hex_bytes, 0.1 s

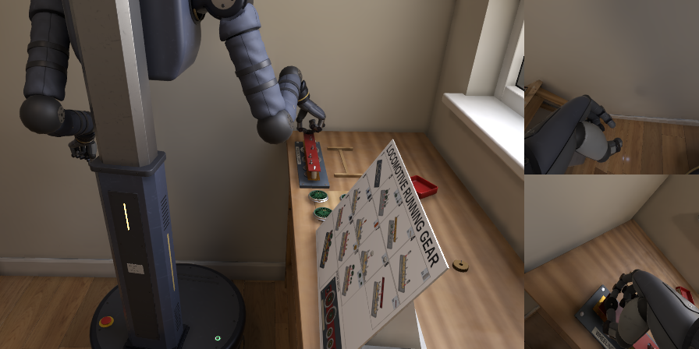R 165 606 1377, -13 99 -4, 97 14 22, 7, tips 15 32 107, 20 63 109, 6 45 70, -10 42 62, -22 41 56. L -590 712 1340, 0 100 0, 59 0 -81, 10, tips 15 -29 124, 15 -64 126, 6 -44 74, -10 -40 66, -22 -39 59. Base. Camera 1418, 0 49 87, 100 -1 0

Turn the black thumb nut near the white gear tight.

800800800800800800EE77E17938257EB86A827800800800800800800800800800800800800800800800E55800800800800800800800800800800800800800800800800800800
